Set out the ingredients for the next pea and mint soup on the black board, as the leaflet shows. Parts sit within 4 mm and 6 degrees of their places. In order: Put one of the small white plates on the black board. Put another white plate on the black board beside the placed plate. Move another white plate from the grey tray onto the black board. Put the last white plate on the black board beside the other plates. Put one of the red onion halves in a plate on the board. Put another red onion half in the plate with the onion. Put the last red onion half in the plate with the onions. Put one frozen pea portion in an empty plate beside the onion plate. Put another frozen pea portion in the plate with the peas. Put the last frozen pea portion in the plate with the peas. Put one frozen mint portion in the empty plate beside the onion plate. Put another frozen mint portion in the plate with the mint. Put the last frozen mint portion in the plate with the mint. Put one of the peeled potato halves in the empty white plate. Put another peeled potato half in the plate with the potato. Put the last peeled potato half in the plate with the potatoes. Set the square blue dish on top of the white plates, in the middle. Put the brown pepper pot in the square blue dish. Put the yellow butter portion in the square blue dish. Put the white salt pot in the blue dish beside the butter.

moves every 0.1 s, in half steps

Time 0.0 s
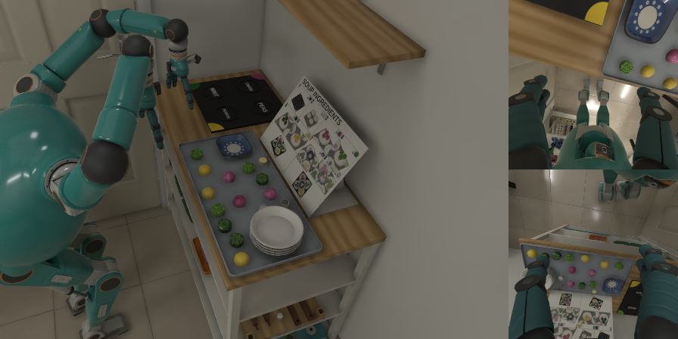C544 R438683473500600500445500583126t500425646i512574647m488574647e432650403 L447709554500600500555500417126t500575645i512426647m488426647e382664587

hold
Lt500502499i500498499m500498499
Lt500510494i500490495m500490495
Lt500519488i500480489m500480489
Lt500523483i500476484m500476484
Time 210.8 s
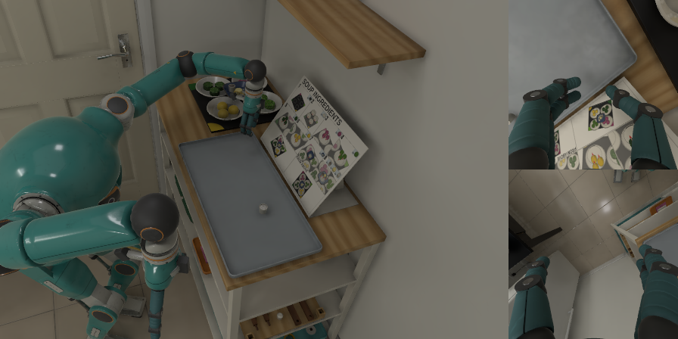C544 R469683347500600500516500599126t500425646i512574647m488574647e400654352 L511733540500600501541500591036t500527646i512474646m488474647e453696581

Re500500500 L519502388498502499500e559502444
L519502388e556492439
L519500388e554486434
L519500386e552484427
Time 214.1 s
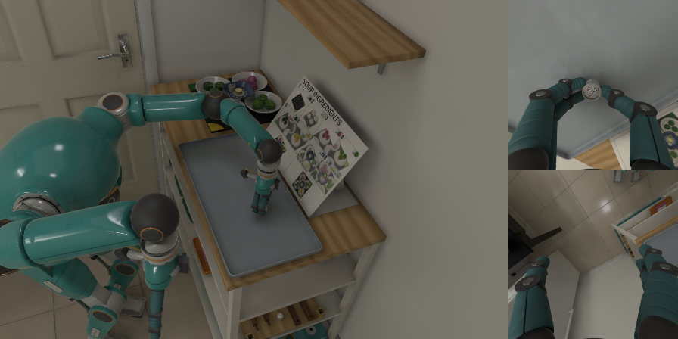C544 R469683347500600500516500599126t500425646i512574647m488574647e400654352 L522752468500600500543500591020t500519645i512482646m488481646e481701530

L499444504m500504499
L497424522
L495420545499502502500
L492440575
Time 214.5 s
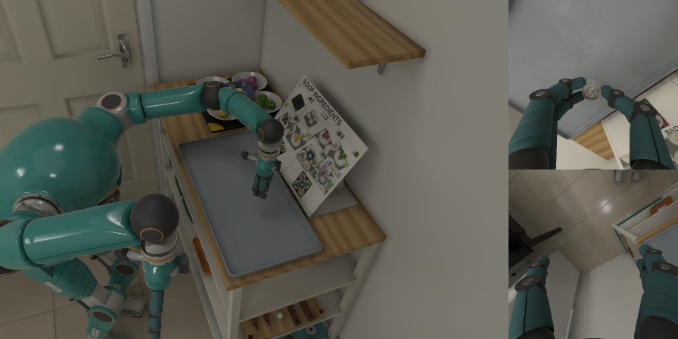C544 R469683347500600500516500599126t500425646i512574647m488574647e400654352 L521738473500600500543500590020t500519645i512482646m488481646e480694533

L488468597
L488488610
L488496612500502500500
L486500611
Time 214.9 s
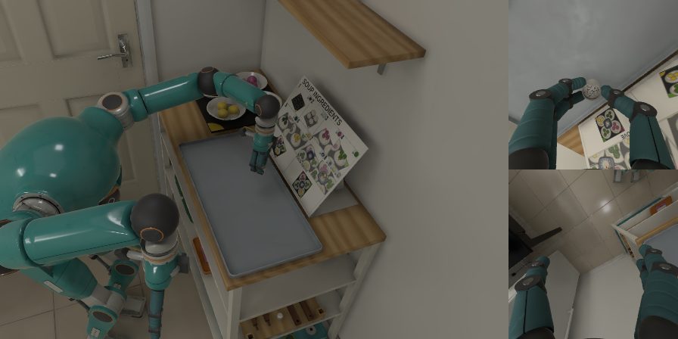C544 R469683347500600500516500599126t500425646i512574647m488574647e400654352 L519734498500600499544501590020t500519645i512482646m488481646e474692552

L486500611
L488500612502502501500
L488500612
L488500612
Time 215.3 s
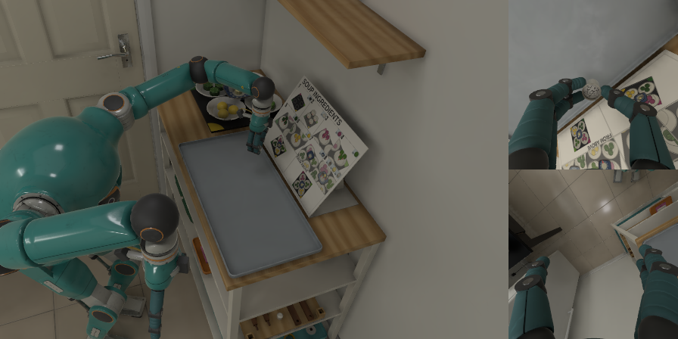C544 R469683347500600500516500599126t500425646i512574647m488574647e400654352 L516734522500600500545500589020t500519645i512482646m488481646e464692569

L486500611
L486500611500502500500
L488500612e444484547
L488500612502502501500
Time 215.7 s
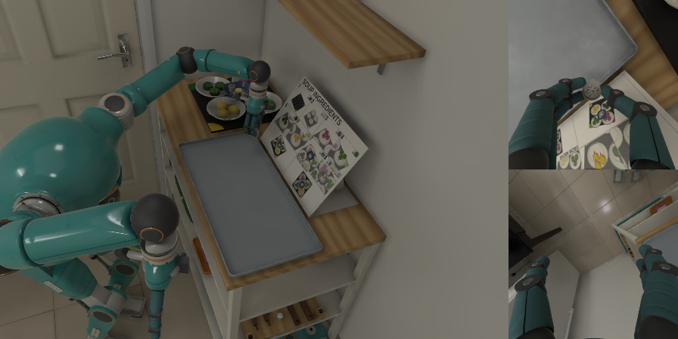C544 R469683347500600500516500599126t500425646i512574647m488574647e400654352 L514734543500600499546501589020t500519645i512482646m488481646e452691581

L486498611
L486500611
L486500611
L488500612500502500500
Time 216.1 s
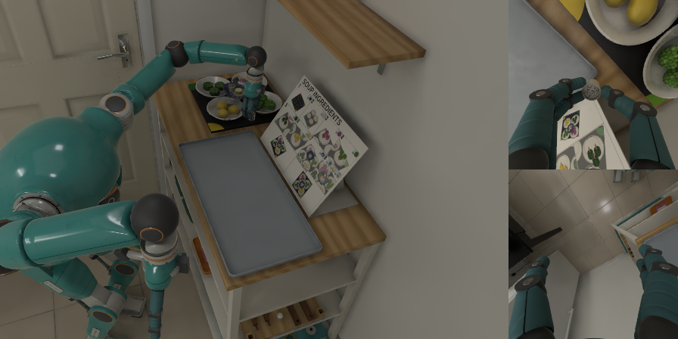C544 R469683347500600500516500599126t500425646i512574647m488574647e400654352 L511734570500600499546501589020t500519645i512482646m488481646e442689588

L488500612
L486500611502502501500
L486500611
L486500609
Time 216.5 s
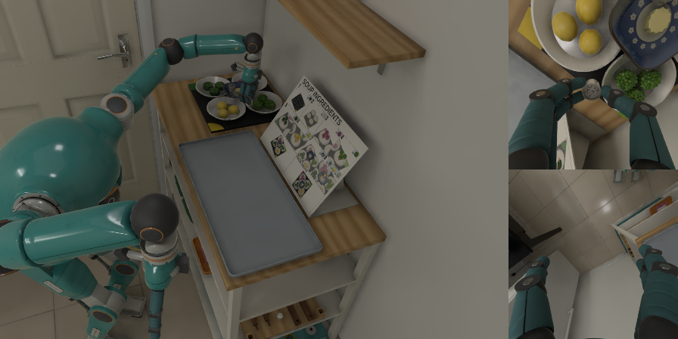C544 R469683347500600500516500599126t500425646i512574647m488574647e400654352 L509734594500600499548501588020t500519645i512482646m488481646e436688591

L487500607
L486500599502502501500i500503499m500505499
L488500587
L492500569t500496499
